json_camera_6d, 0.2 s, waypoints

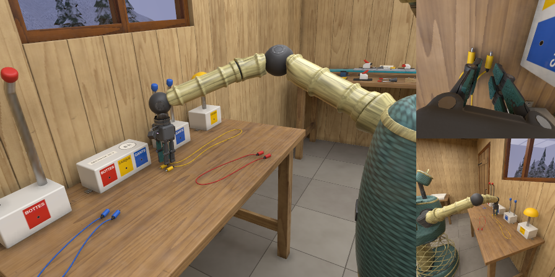R -172 80 1176, 5 93 36, -69 -22 68, 26. Base. Camera 548, -8 -92 -38
{"arm": {"position": [-0.172, 0.080, 1.176], "rotation": [-0.717, 0.285, -0.636, -0.695, -0.221, 0.685], "gripper": 0.026}, "base": [0.000, 0.000, 0.000]}

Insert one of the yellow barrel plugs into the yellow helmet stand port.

{"arm": {"position": [-0.170, 0.088, 1.179], "rotation": [-0.829, 0.240, -0.505, -0.557, -0.274, 0.784], "gripper": 0.026}, "base": [0.000, 0.000, -0.001]}
